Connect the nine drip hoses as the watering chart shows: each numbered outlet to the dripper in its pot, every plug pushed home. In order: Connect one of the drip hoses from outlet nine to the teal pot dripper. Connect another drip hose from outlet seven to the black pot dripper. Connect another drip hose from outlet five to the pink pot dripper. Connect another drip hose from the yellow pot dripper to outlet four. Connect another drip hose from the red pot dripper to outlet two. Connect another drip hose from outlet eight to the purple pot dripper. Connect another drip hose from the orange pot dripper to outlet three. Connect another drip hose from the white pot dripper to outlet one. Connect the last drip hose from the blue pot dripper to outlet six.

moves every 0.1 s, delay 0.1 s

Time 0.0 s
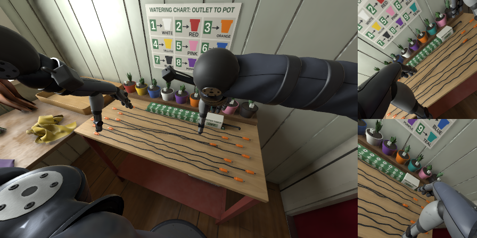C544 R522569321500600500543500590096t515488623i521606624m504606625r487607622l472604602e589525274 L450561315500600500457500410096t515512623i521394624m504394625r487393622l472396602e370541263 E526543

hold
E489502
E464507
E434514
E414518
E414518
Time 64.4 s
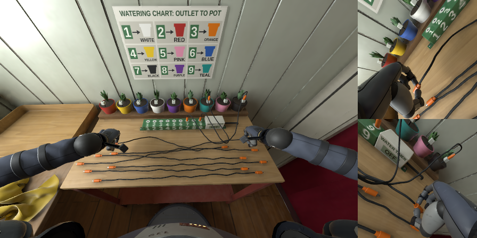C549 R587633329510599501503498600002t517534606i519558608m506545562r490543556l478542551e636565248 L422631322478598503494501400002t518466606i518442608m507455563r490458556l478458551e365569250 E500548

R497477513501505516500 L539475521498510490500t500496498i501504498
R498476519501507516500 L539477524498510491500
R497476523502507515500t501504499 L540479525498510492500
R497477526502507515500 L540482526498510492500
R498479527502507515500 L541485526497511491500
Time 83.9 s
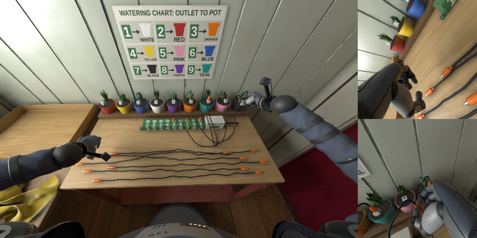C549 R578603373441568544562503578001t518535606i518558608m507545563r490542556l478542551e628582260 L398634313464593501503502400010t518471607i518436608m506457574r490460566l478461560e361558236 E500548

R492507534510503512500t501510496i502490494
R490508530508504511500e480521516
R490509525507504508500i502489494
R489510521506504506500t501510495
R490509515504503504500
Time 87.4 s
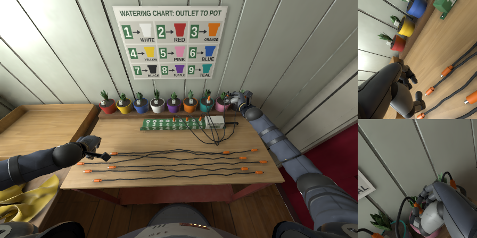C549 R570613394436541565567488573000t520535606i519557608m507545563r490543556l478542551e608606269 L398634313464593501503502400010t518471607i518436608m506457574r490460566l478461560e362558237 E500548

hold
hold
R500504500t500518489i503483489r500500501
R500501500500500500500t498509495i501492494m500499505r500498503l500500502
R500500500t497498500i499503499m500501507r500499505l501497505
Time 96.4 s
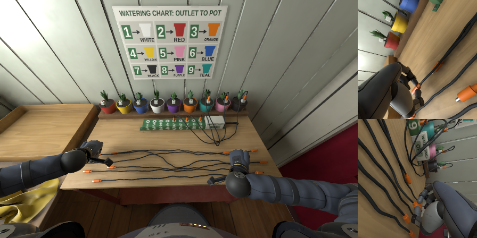C549 R572639301564576512497486599000t518538606i518561607m507544563r490541557l478541552e622596258 L396643312463593501503502400002t517466606i518442608m507455562r490457556l478458551e362562237 E500548

R481502473508500495500e472549449 L501497499500500498500
R477505464513501494500e466545444
R476508465515502494500t501506498i501495499r500501500e467534450
R477511471515501494500e471523457
R484512481511500496500t499499503i500499504m500499512r500498510l501497509e479514468
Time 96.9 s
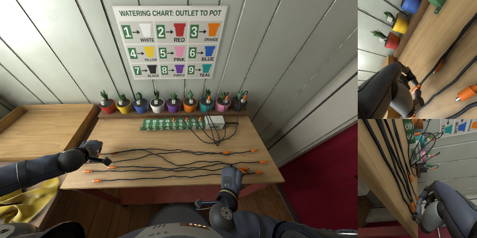C549 R561641286571566525497467594000t518544604i519555605m507545563r490542556l478542551e607618234 L397642312466594501503502400002t517466606i518442608m507455562r490457556l478458551e362560237 E500548

R493507493t499500502i500498503e491505485
Ri500497502r500499508
Rt500501499i500498499m500500502
Rt500503498i500497498m500500497r500501498l500501498
Rr500500497l501500497
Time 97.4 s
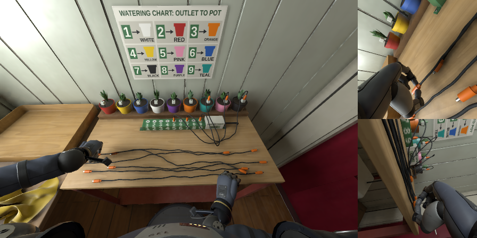C549 R558644283572562530496461592000t517542606i519554608m507543574r490540566l479539560e602621225 L397642312466594501503502400002t517466606i518442608m507455562r490457556l478458551e361560236 E500548

R500498502498500502500t500502499i500498499r500500498l501500498
R501494508495500505500t500497500i500502500m500500501r500499500l501500500e499500494
R504492513492501508500t500492501i499506500m500500502r500500502l500500502e497501490
R506492514490503510500t500490502i499507500e495502492
R507492515491505512500t500493500i499506500m499500502r500500502e491504495
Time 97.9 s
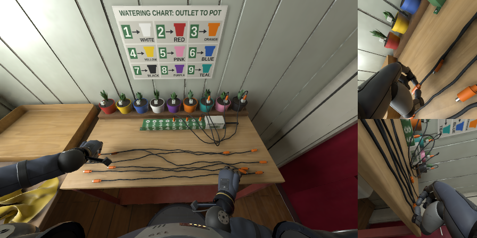C549 R558641287567571522501469595000t517537607i518557608m507543573r490540565l479539559e601621223 L397642312466594501503502400002t517466606i518442608m507455562r490457556l478458551e361560237 E500548

R507493515492507513500e488506495
R507496512491506511500m500500501e484509496
R504498509488504507500e479512500
R502499505486502504500e474513503
R501499503485501504500e472513504
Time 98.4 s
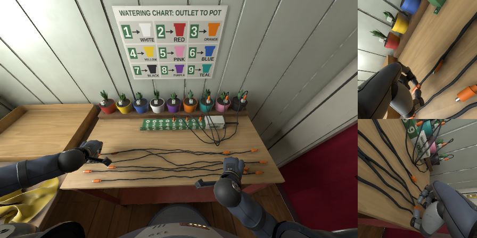C549 R561639292553585499515491599005t517532606i518562608m506543575r490540566l479539559e593626222 L397642312466594501503502400002t517466606i518442608m507455562r490457556l478458551e361560237 E500548

R502499503488502505500e473511502
R504499507497505506500e475508497
R506498510504509508500e477506491
R508498511507510509500e476505489
R509498511508511509500e479504491
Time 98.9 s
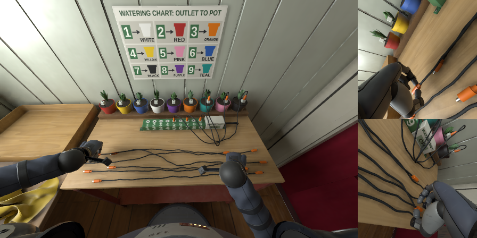C549 R563639296541590487525503597005t517532606i518562608m507543575r490540566l479539559e579631221 L397642312466594501503502400002t517466606i518442608m507455562r490457556l478458551e361560237 E500548

R509498510507511509500e486503496
R508498508505510508500e493501502
R506499507503507507500e500501506
R504499505501504505500e502501507
R502499502500502502500e501500504
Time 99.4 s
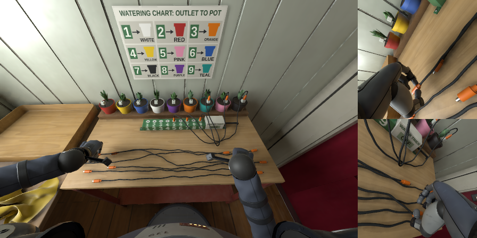C549 R566638301524596490541500591005t517532606i518562608m507543575r490540566l479539559e572633220 L397642312466594501503502400002t517466606i518442608m507455562r490457556l478458551e361560237 E500548

hold
hold
hold
R499513499500497500500
R498525498501495501500
R498524498501496501500
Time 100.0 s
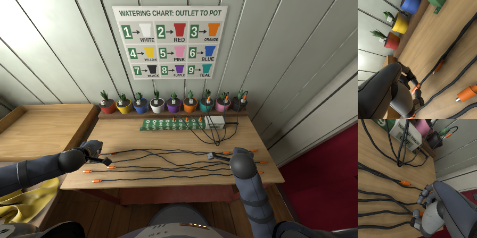C549 R566641301523597490540500592005t517532606i518562608m507543575r490540566l479539559e573632219 L397642312466594501503502400002t517466606i518442608m507455562r490457556l478458551e362560236 E500548

R499518499
R500510500500499500500
hold
Rt500504500i500497501
Rt500505500i500496501
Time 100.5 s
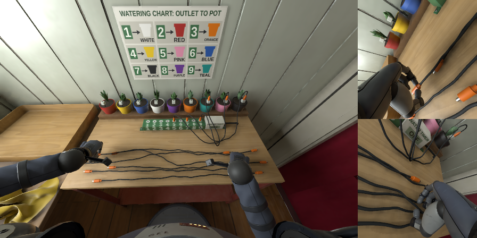C549 R566648301523597492536499593005t517532606i518562607m507543575r490540566l479539559e575631213 L397642312466594501503502400002t517466606i518442608m507455562r490457556l478458551e362560237 E500548

hold
R499503499i500501500
hold
Rt500501500
Rt500497500i500499500
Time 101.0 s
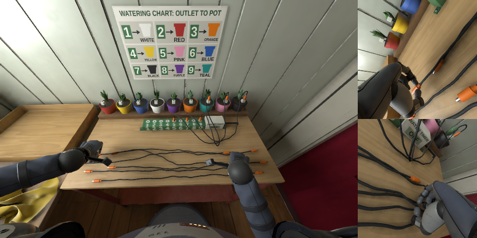C549 R566648301523597492537499593000t517538606i518561607m507543575r490540566l479539559e575631213 L397642312466594501503502400002t517466606i518442608m507455562r490457556l478458551e361560237 E500548

Rt501500499i501495499m500500498r500500498l500500499
Rt500502501i500496501m499500500r501500500l500500501
Rr500500501l500500501
Rt500502501i500502501m500500501r500500501
hold
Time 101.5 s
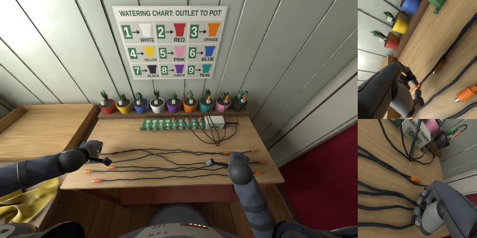C549 R566648301523597492536499593000t517538606i518559607m506543574r490540566l479539560e575631213 L397642312466594501503502400002t517466606i518442608m507455562r490457556l478458551e362560237 E500548

Rt501503500
Rt500503500
hold
Rt500503500
hold
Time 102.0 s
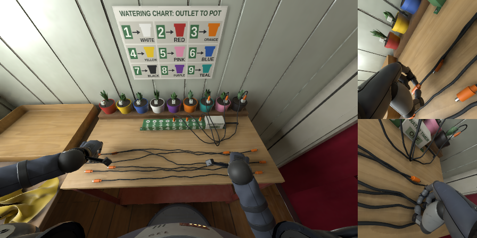C549 R566648301523597492536499593000t517541606i518560607m506543574r490540566l479539560e575631213 L397642312466594501503502400002t517466606i518442608m507455562r490457556l478458551e362560237 E500548

Rt500503500
hold
Rt500503500i499501501
Rt500503500
Rt501499500
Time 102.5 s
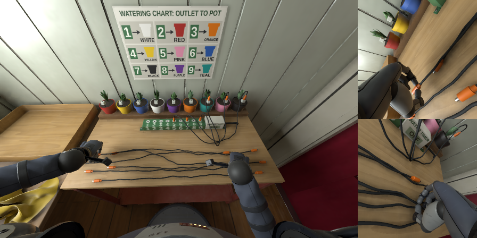C549 R566648300523597492536499593000t517544606i518560607m506543574r490540566l479539560e575631213 L397642312466594501503502400002t517466606i518442608m507455562r490457556l478458551e362560237 E500548

Rt501503498i500497499m500500499r500500499l500500499
Rt502507495i501493497m500500497r500500497l501500497
R500502500t502510494i502491496
R500497500m500500497r500500497l501501497
R500492500m500500497r500500497l501500497
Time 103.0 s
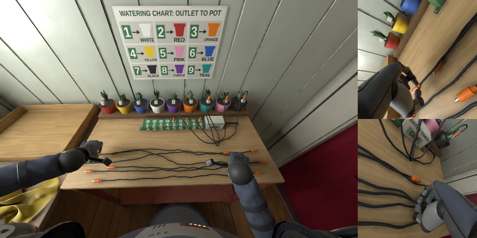C549 R565648300523597492536500593000t517545605i518560606m506543572r490540564l479539558e575631213 L397642312466594501503502400002t517466606i518442608m507455562r490457556l478458551e361560237 E500548

R500488502m500500497r500500497l500500498
R500485503i501491496m500500497r500500497l500500498
R500485504m500500497r500500497l500500498
R500487505m500500497l500501498
R500492503m500500497r500501498l500501498
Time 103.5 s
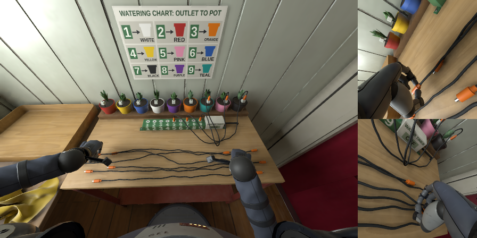C549 R565642302523597491536500593000t517545606i519559607m506544567r490540559l479540554e574632217 L397642312466594501503502400002t517466606i518442608m507455562r490457556l478458551e361560237 E500548

Rm500500497l500501498
Rm500501498
Rr499501499l500501499
Rm500501499
R500500501500499500500r500501499
